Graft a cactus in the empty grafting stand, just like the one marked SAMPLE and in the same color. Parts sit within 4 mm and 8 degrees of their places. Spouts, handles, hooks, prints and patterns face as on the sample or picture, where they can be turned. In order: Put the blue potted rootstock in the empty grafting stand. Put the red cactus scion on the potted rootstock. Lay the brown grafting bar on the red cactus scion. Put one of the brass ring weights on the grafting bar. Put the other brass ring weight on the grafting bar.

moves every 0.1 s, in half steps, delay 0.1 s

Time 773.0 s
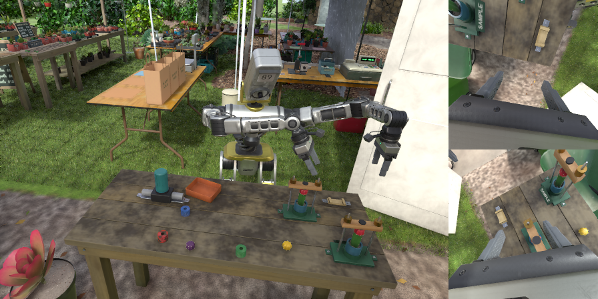C529 R599649495552583478462500408080e501619522 L661650492500600501513499599081e663611562

R495486589
R499498601
R502504600
R503508590
R503508571
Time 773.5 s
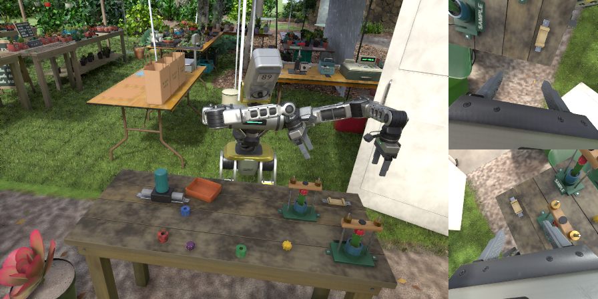C529 R598648521552583478461500408080e499613524 L661650492500600501513499599081e663611562

R503506547
R501502528
hold
hold
hold
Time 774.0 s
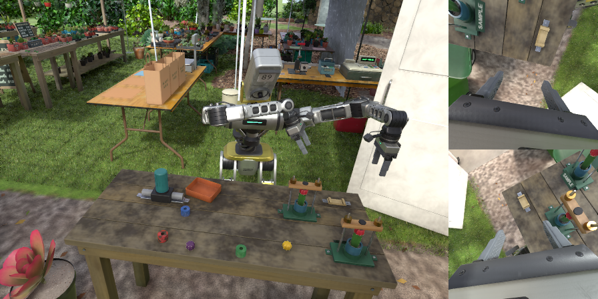C529 R599649528552583478462500408080e500611525 L661650492500600501513499599081e663611562

hold
hold
hold
hold
hold
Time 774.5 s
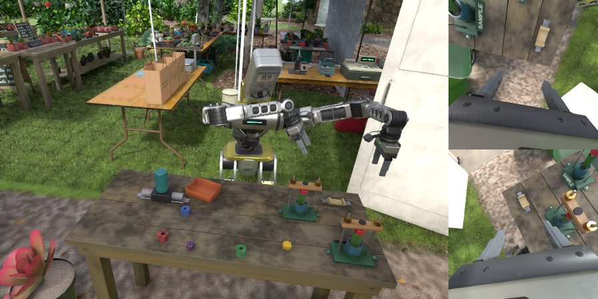C529 R599649528552583478462500408080e500611525 L661650492500600500513499599081e663611562

hold
hold
hold
hold
hold
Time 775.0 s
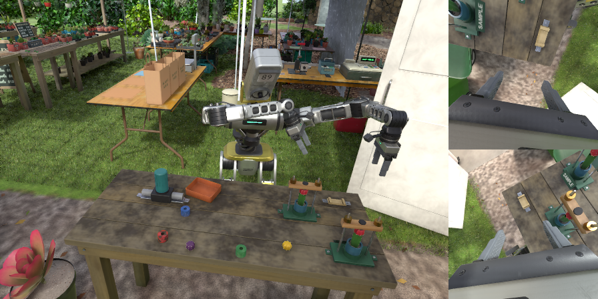C529 R599649528552583478462500408080e500611525 L661650492500600500513499599081e663611562

done
